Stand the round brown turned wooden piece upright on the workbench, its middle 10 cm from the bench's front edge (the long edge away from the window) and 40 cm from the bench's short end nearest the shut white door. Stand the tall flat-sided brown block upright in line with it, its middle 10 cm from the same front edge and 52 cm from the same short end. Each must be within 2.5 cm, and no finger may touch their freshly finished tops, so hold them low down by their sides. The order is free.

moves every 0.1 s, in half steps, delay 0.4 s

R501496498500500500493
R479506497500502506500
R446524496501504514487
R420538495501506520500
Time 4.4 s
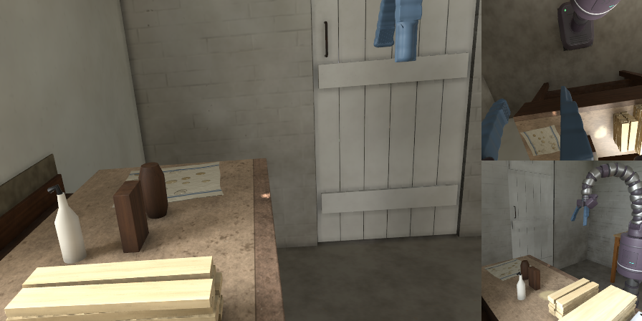C518 R575518441499600500498500400116e621414415

R407542494502508523492
R402542497503508527500
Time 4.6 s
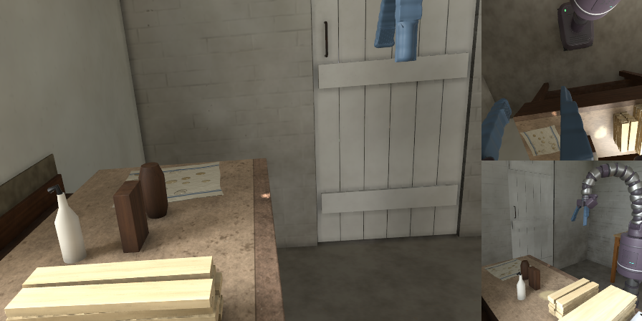C518 R573519441498600500497500400109e620415415

R400542496504508530493
R403544493504508530500
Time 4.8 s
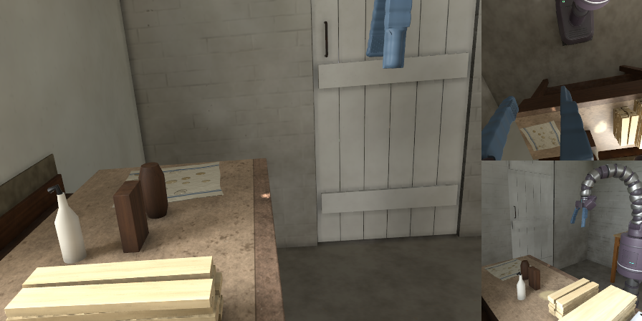C518 R565523440492600500495500400101e616417416

R402546495505508528495
R402544495505510528500
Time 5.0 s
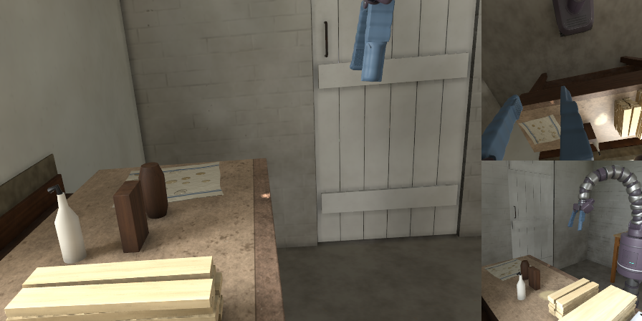C518 R553528440484599501492500400093e612421417

R402542495504510530495
R402542495505508528500
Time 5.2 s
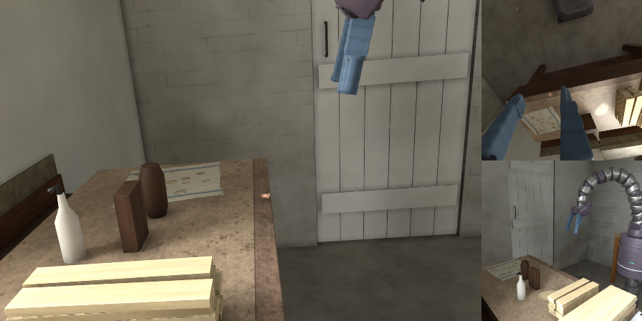C518 R543533440475597503489500401086e607425418

R403540496506508529500
R400540496506508529497
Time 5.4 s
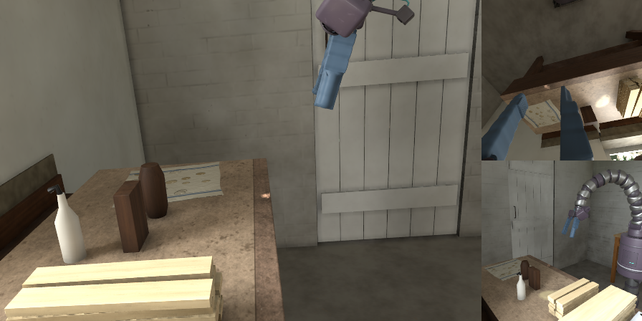C518 R531538440466594505486500401081e602430418

R403540496506508529495
R400540496508508531500
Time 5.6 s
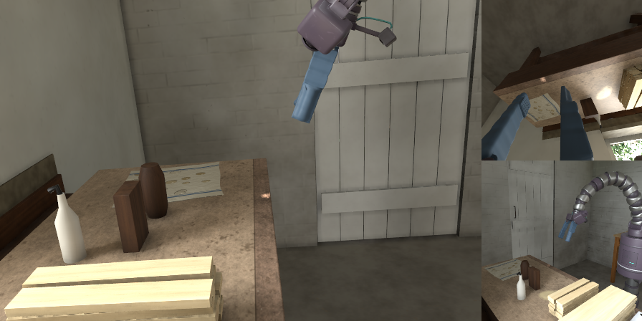C518 R521544440459591507483500401076e597436418

R402542495508508528500
R403542493508508528500
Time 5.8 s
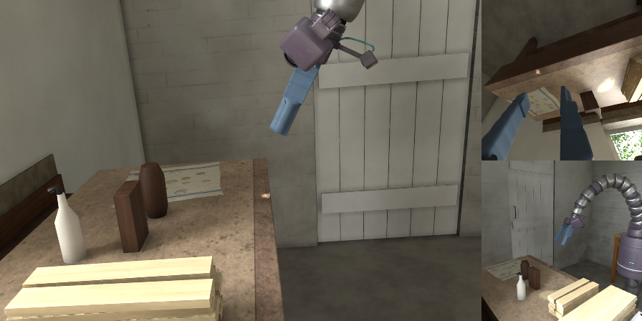C518 R510548439451586510480500402073e591442417

R403542493508510528500
R405538497509508529500
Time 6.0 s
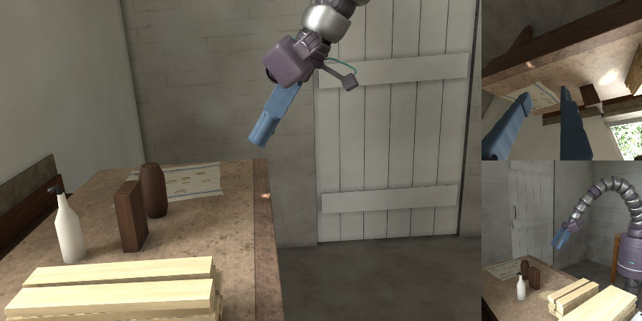C518 R499553439443581513477500403071e585449416

R403540496509508529500
R415534495508508525500
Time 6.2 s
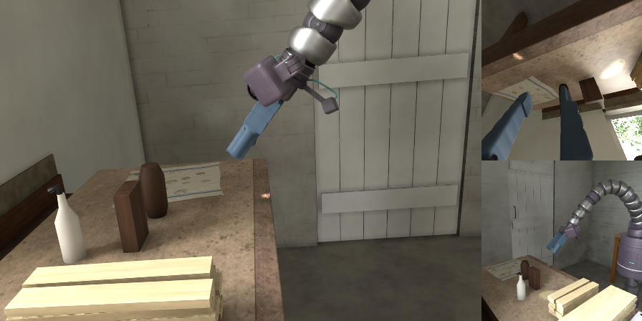C518 R488558439437576517474500403071e578457414

R431530494507506519500
R457512497505504515500
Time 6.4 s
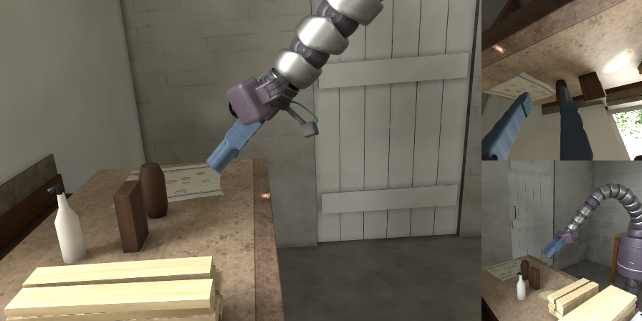C518 R477563439431569521471500404071e571466411

R484506497
hold
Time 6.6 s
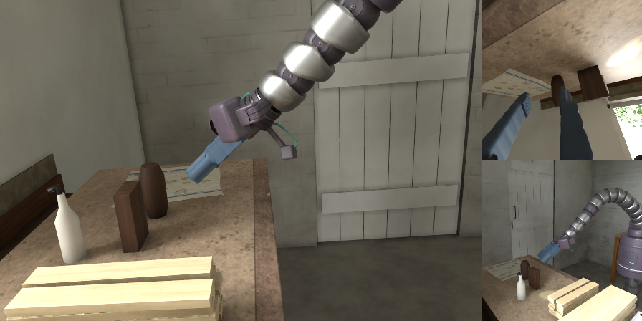C518 R467567439426563525468500405071e564475407

hold
hold
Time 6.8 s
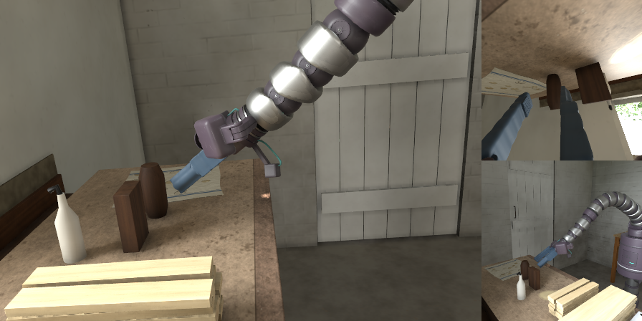C518 R462569439424559527467500406071e561481405

hold
R503496500
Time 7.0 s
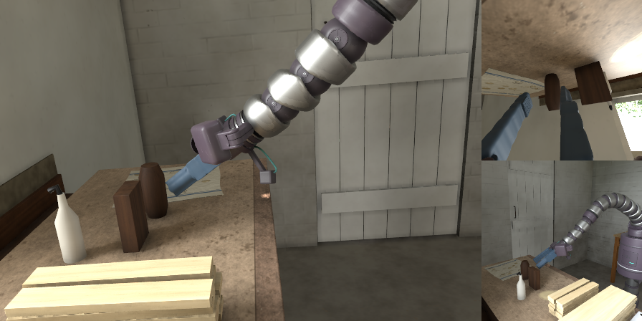C518 R461570438423558527467500406071e561482405

R504494498
hold
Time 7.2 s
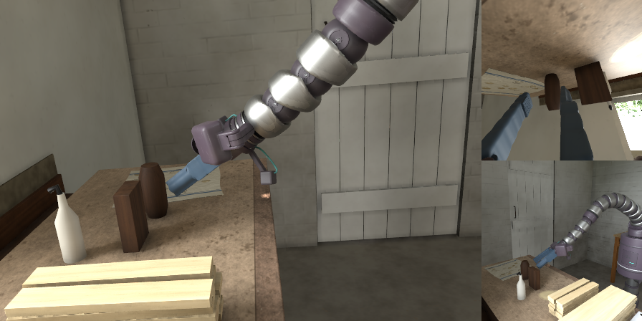C518 R461570439423558527467500406071e561482405

hold
R497498500
R477510509502500501500
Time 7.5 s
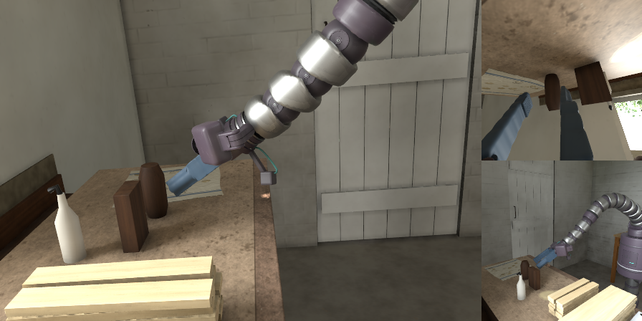C518 R462570439423558527467500406071e561482405

R454524516
R443536517
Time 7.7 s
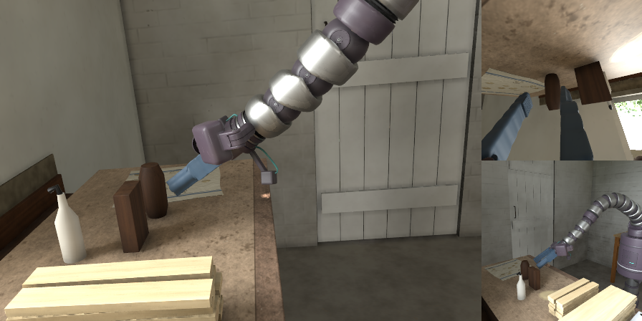C518 R462569438423558527467500406071e561481405

R446534514
R456532515
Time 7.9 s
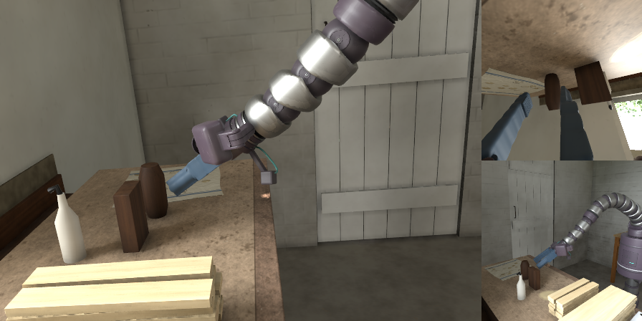C518 R461570439423558527467500406071e560484405

R463524516
R475514513
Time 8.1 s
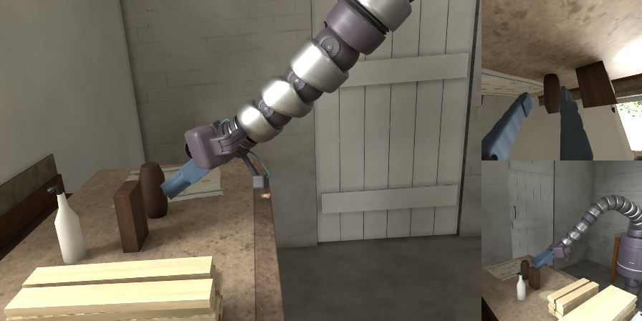C518 R455574441423558528466500406071e557491406

R488506514
R496498507
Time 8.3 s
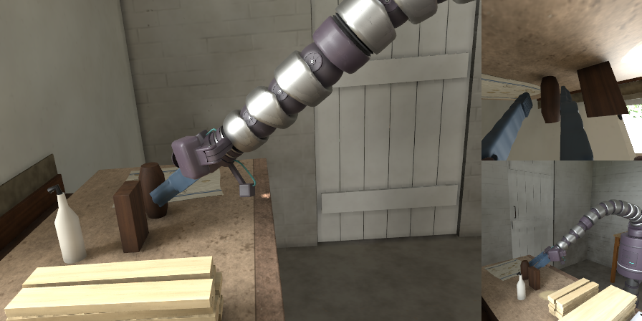C518 R449578443423558527467500406071e554499406

hold
hold
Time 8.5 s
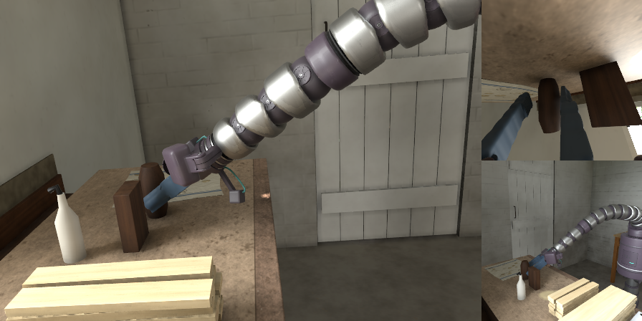C518 R445581445423558527467500406071e552505405

R503498500500500500460
R503496500500500500460
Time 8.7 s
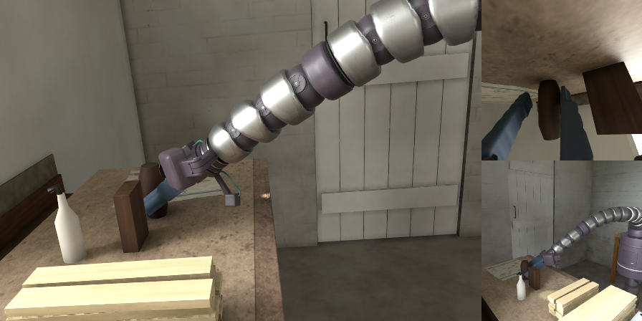C518 R444582447423558528466500406071e552506406

R501496498500500500460
R501496498499500502460
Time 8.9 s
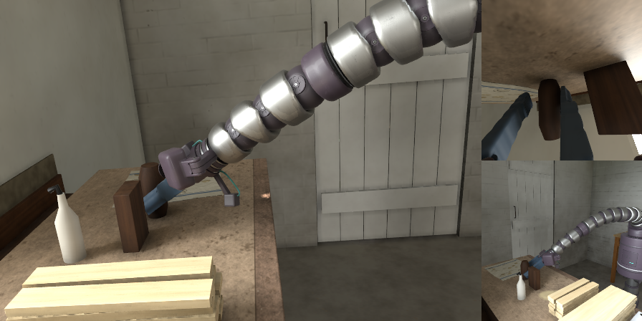C518 R444582446423557528467500406071e552506406

R501496498500500500490
R503496500500500500490
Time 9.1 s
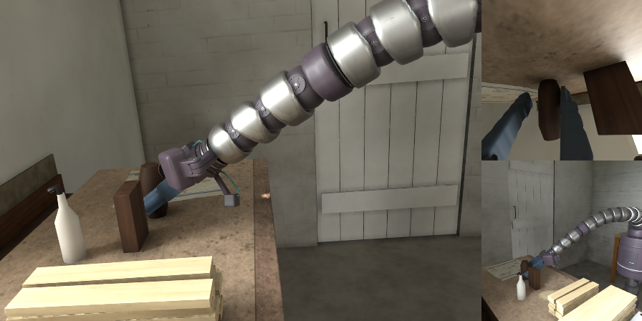C518 R444582447423557528467500406065e552506406

R503494497500500500490
R503484500
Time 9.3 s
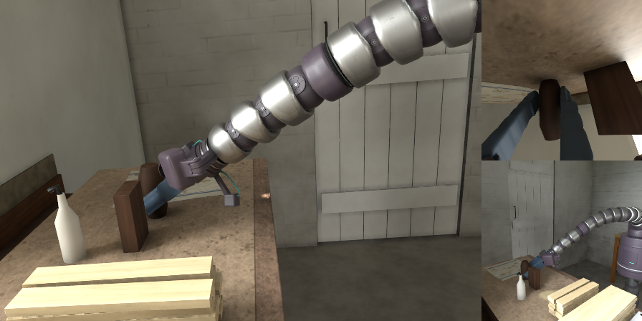C518 R444582446423557527467500406051e552506406

R501472498
R501462498502500501500
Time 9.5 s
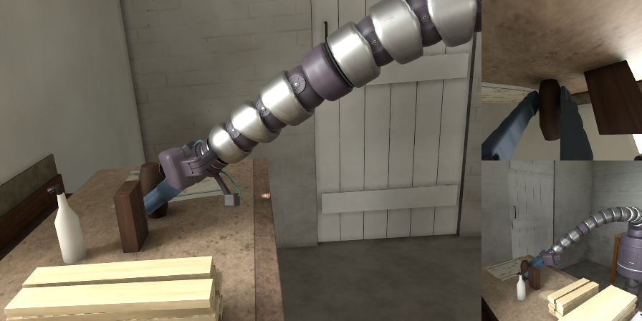C518 R444582446423558527467500406051e552506406

R501460498e500474500
R501472498
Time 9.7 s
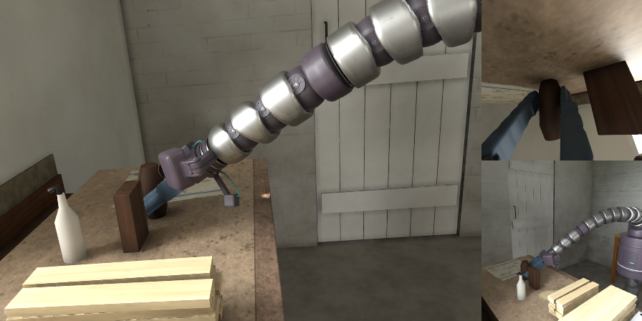C518 R444582446423558527467500406051e552506406

hold
R504500498
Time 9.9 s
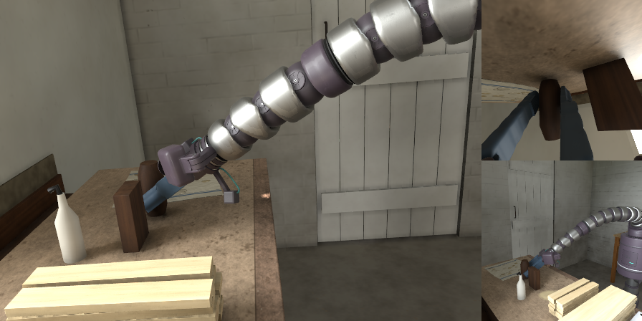C518 R444579447423558527467500406051e553503406

R503496500
R507496498
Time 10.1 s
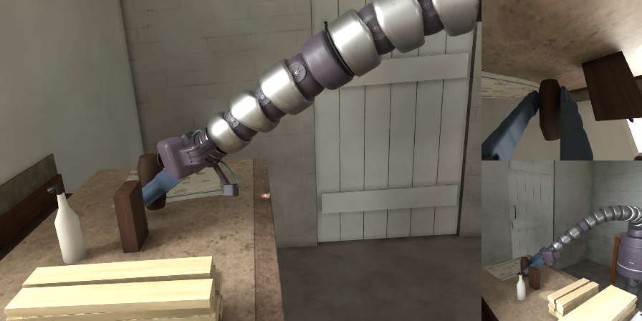C518 R444575447422557528466500406051e553500406

R526496488
R551496481
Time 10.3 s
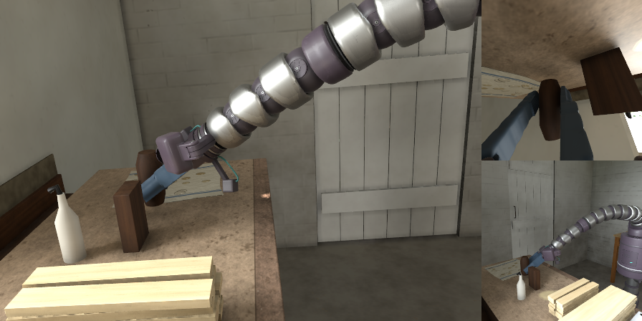C518 R444575446423557527467500406051e553500406

R569494478
R578494477
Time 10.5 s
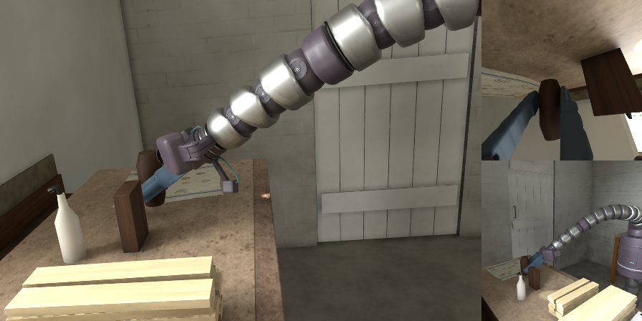C518 R444575447423557528467500406051e553500407

R580496474
R586502474
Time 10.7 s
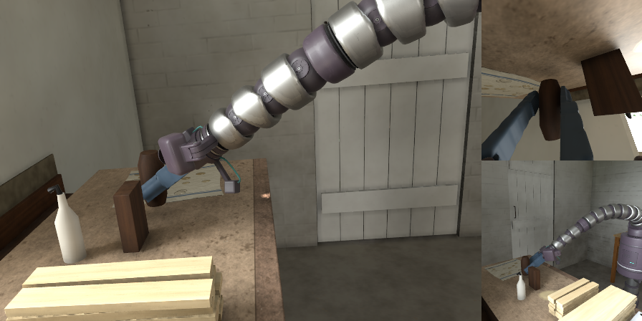C518 R447575445422556528466500406051e555495407

R579504476
R571508479
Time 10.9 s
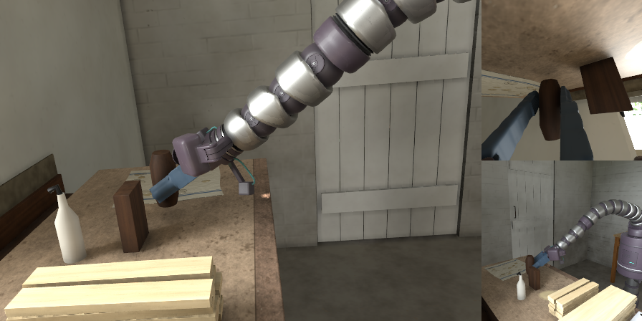C518 R456575443422556528466501406051e559489407

R554510486
R542520488
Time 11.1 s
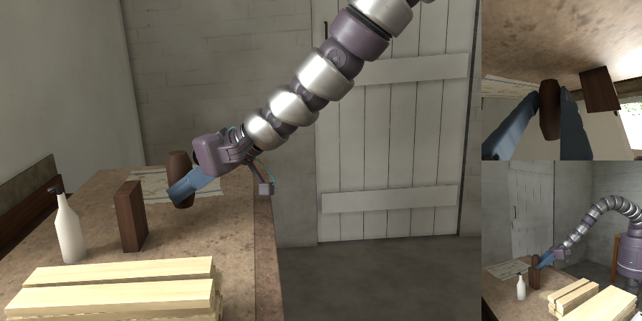C518 R465575440422556528467500406051e563484406

R528522492
R515520495
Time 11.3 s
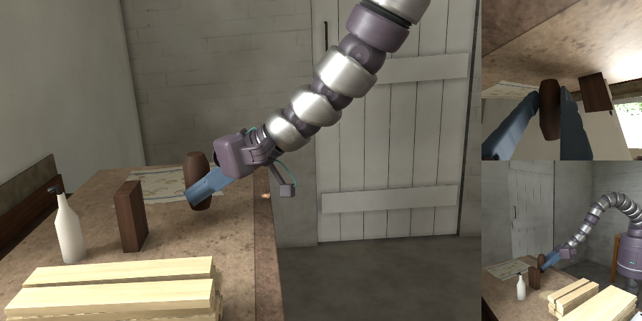C518 R473576437422556527467500406051e566482405

R507512498
Re509508523
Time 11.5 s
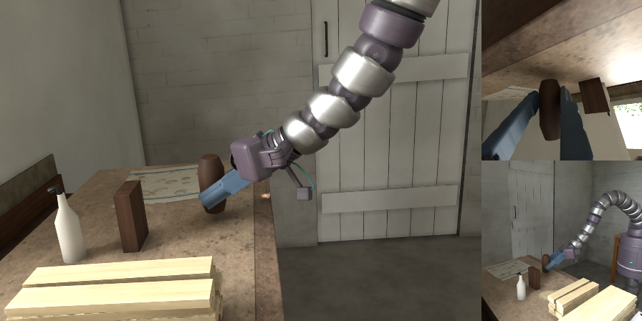C518 R479578436422557527467500406051e567483405

hold
R503496497
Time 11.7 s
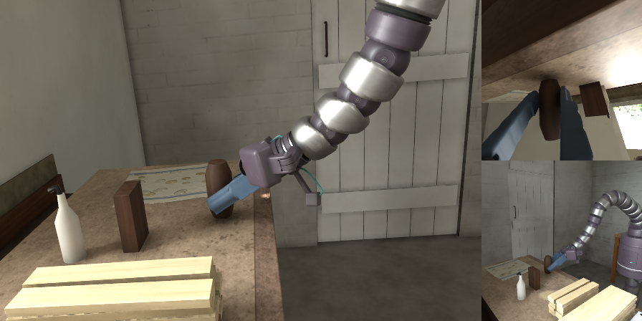C518 R481581435422557527467500406051e567484405

hold
R501496498
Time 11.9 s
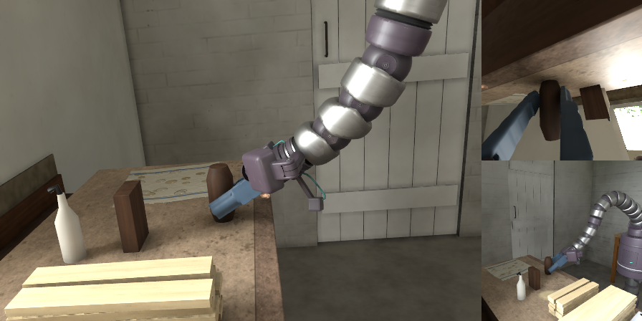C518 R481583435423557527467500406051e567485406

hold
R501496498500500500518
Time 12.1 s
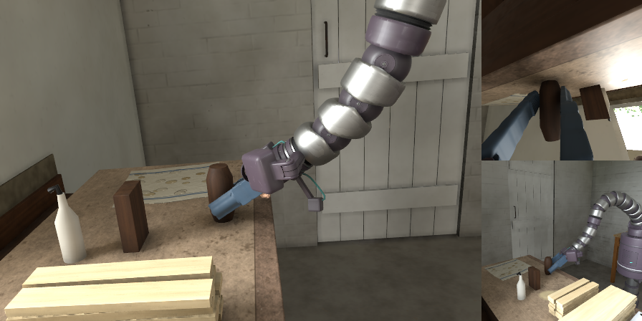C518 R481582435423557527467500406051e568485408

hold
hold
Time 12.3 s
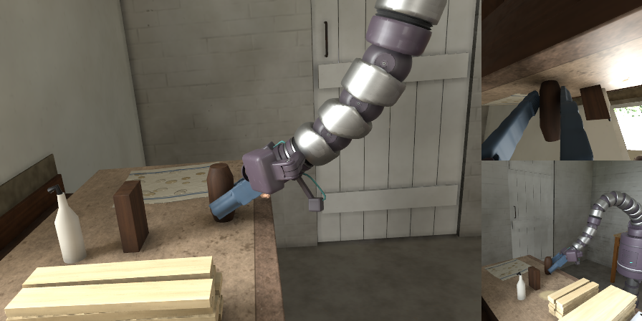C518 R481583435423557527467500406051e568485408

hold
hold
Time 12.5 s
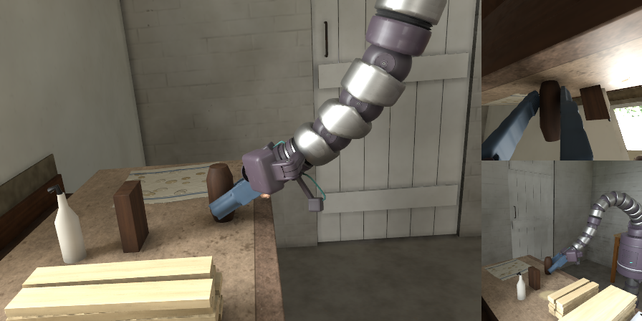C518 R481582435423557527467500406052e568485408

R508492491
R516484482
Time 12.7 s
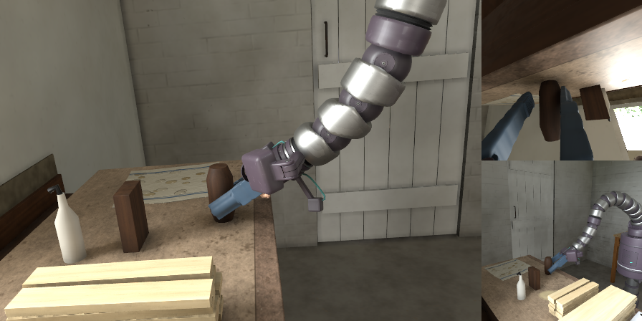C518 R481582435423557527467500406069e568485408

R532470478
R548456478502500501504
R550438479502500510500
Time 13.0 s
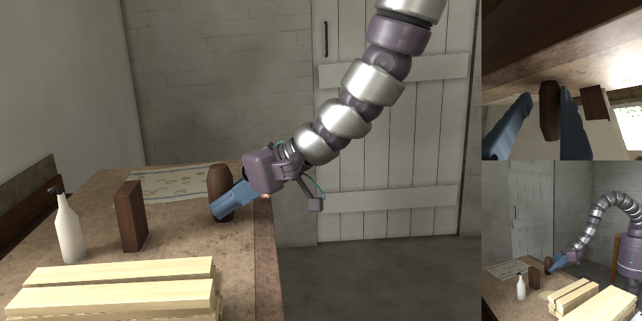C518 R481582435423557527467500406069e568485408

R531426482507498522510
R513426488511498530500
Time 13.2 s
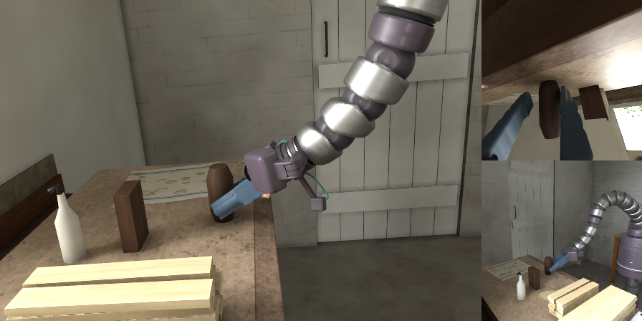C518 R483581433423557527467500406069e570481406

R497428492511498533517
R481428491511494533500
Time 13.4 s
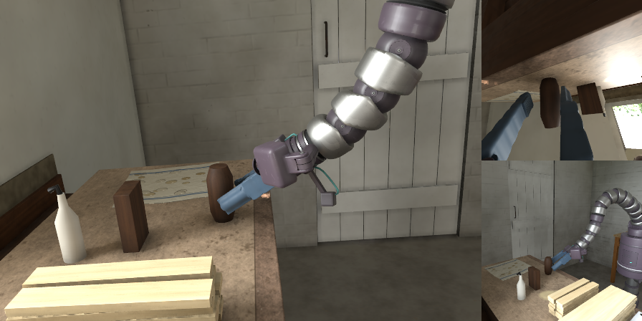C518 R489575430422556528467500406069e574476405

R469428487511490533509
R453434478504482522500
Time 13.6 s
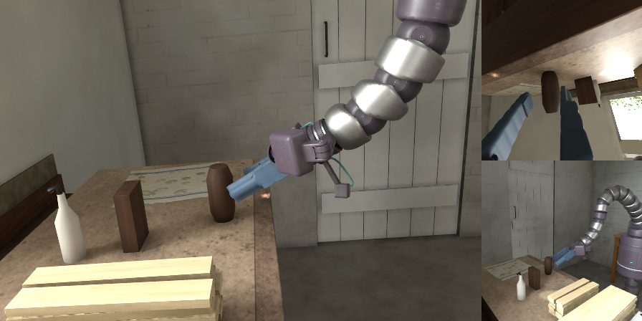C518 R492567429417547529467500405069e577475405

R438450468500474506503e496482526
R432472463498472490500
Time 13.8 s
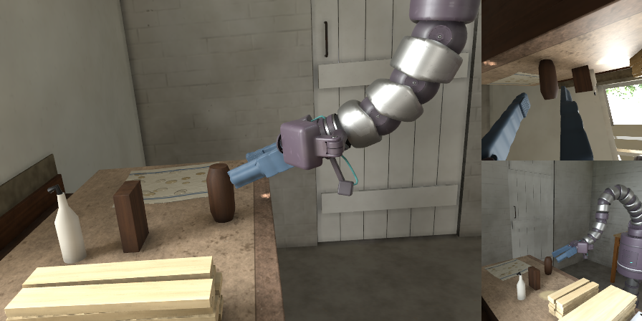C518 R491560428412536530468500405086e578476404

R433492461497472479500
R436518455498476472500
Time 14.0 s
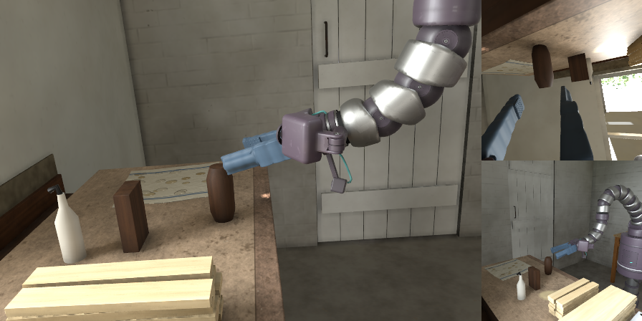C518 R487553426407525527473500404093e577477405

R437538451499482470500
R443544453499488473500
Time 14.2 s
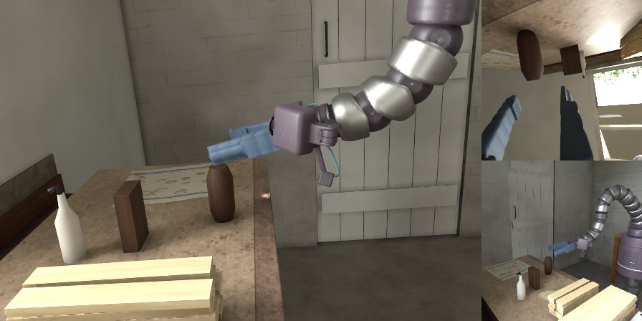C518 R480549423405526517482500402096e576474407

R456540465500496479503
R479526479500500487503
